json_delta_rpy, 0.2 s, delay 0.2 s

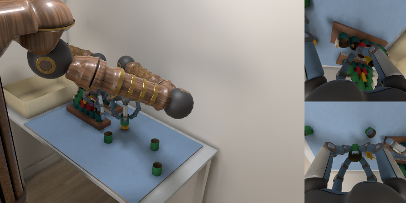R 544 -122 189, 0 0 -100, 71 71 0, 41, tips 0 -31 178, 30 0 178, 1 30 178, -31 0 178. L 576 145 142, 6 21 -98, -92 39 3, 13, tips 0 16 179, 146 0 157, 0 -16 179, -146 0 157. Base. Camera -380 -985 1021, 69 52 -50, 63 -77 7

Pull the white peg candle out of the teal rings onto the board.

{"right": {"grip": 0.14}, "left": {"position": {"x": 0.1, "y": 0.2, "z": -10.9}, "grip": 0.06}}
